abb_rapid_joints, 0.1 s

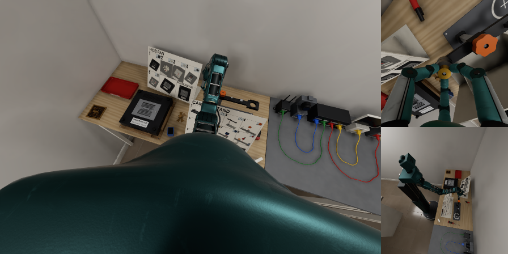R joints 3 40 77 12 -79 163, 641 -11 1073, -1 0 -100, -96 -26 0, 26, tips 0 -22 152, 18 10 152, -18 11 153. Torso joints 819. Base. Camera 89 10 1691, 40 7 -91, 17 -99 0
MoveAbsJ [3.5,40.1,77.1,12.2,-79.3,163.3], vmax, fine, tool0;
g_MoveTo 25.8;
Set_thumb [0.0,-21.7,152.4];
Set_index [18.1,10.4,152.3];
Set_middle [-18.2,10.5,153.1];
Set_torso [819.2];
Set_base [0.0,0.0,0.0];

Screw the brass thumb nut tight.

MoveAbsJ [6.0,42.5,72.3,25.5,-83.8,142.7], vmax, fine, tool0;
g_MoveTo 30.0;
Set_thumb [0.0,-24.7,152.4];
Set_index [19.6,11.1,151.5];
Set_middle [-19.9,11.3,152.5];
